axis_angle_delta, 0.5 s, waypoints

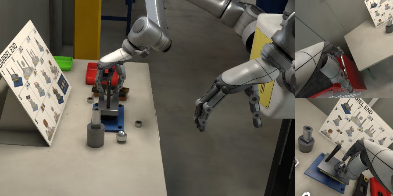R 623 -38 113, 0 0 -100, 100 -7 0, 19, tips 15 26 134, 16 75 136, 7 48 75, -11 43 68. L 417 531 319, 0 0 -100, -100 0 0, 104, tips 9 10 133, 25 -112 135, 7 -113 135, -11 -113 131. Base. Camera 725 1292 750, -16 -88 -44, -99 13 8

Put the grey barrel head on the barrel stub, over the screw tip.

right position: 0.1 0.6 3.9; rotation: -0.01 0.02 1.00 1.2; gripper: 2.1; thumb: 0.0 -0.3 0.0; index: 0.0 0.3 0.0; middle: 0.0 0.0 0.4; ring: 0.0 0.0 0.3
left position: 0.0 0.0 0.0
base: 0.0 0.0 0.0
